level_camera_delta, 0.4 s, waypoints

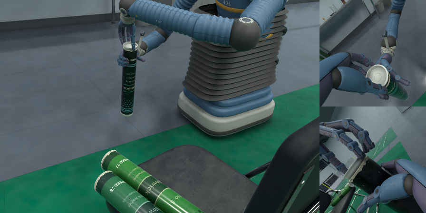R -82 580 1436, 38 -6 -92, -92 4 -38, 64, tips 9 3 144, 22 84 142, 6 80 142, -9 82 137. L -100 506 1427, 14 99 7, 40 1 -92, 75, tips 19 -26 148, 24 -107 143, 6 -124 142, -11 -98 138. Camera 1080, 3 50 86, 100 -7 0

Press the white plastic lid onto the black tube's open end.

R500500500500500500485t501507501i500493500m500500500r500500500 L500503500500500500497t500498500i500503501r500500500
